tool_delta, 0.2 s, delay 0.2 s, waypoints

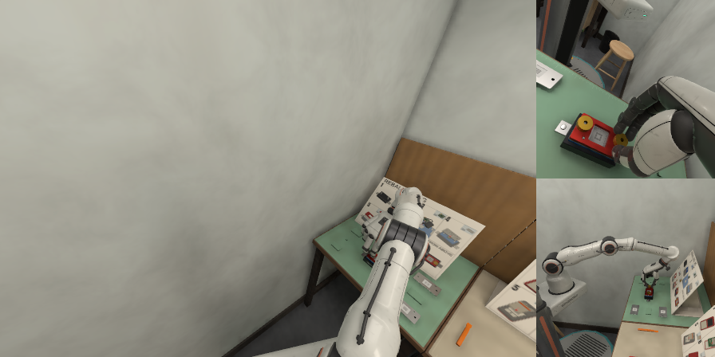R 495 775 538, -3 100 -4, -89 -5 -46, 15, tips 21 48 176, 34 84 178, 9 84 178, -15 61 80, -31 59 73. Base. Camera 840, 0 56 83, 100 0 0

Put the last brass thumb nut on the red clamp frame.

R501499500500498502505t500497500i500502500m500504500r500500500l501500500 B500500500
